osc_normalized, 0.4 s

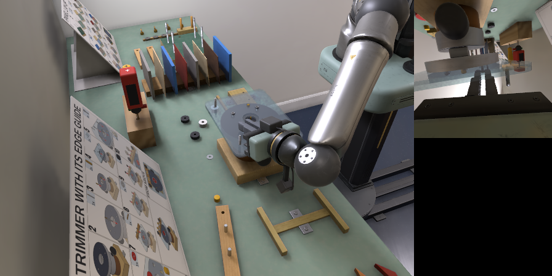R 577 269 159, 17 -95 -26, 99 16 5, 8. Base. Camera 837 805 641, -22 -72 -66, -94 33 -5

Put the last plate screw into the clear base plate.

[0.000, 0.000, 0.000, 0.000, 0.000, 0.000, 0.59, 0.000, 0.000, 0.000]
